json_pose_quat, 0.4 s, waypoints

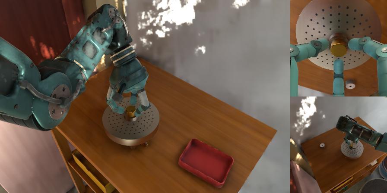R 474 103 124, 0 0 -100, 5 100 0, 38, tips 0 -27 152, 24 14 152, -23 13 152. Camera 152 -213 583, 57 46 -68, 64 -77 0
{"arm": {"position": [0.474, 0.103, 0.124], "rotation": [0.000, -0.027, -1.000, -0.001], "gripper": 0.038, "thumb": [0.000, -0.027, 0.152], "index": [0.024, 0.014, 0.152], "middle": [-0.023, 0.013, 0.152]}}

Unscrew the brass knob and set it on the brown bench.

{"arm": {"position": [0.474, 0.103, 0.113], "rotation": [0.000, -0.061, -0.998, -0.001], "gripper": 0.044, "thumb": [0.000, -0.030, 0.152], "index": [0.026, 0.015, 0.153], "middle": [-0.026, 0.015, 0.153]}}
